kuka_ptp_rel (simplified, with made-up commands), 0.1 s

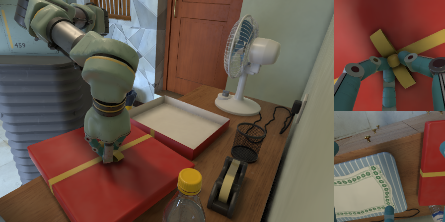R joints 107 -1 -98 52 -111 116 104, 588 19 228, 0 0 -100, 0 100 0, 142, tips 0 -82 147, 71 41 147, -71 41 147. L joints 99 -16 114 62 28 113 49, 554 277 92, -30 -12 -95, -60 79 9, 9, tips 0 22 146, 4 -5 145, -8 -5 145. Torso joints 311. Camera 973 328 414, -87 19 -45, 18 98 6

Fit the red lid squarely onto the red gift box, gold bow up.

L: PTP_REL {A1 0.28, A2 -0.02, A3 -0.06, A4 -0.01, A5 -0.36, A6 0.40, A7 -0.20}
L: GRIP(0.0)
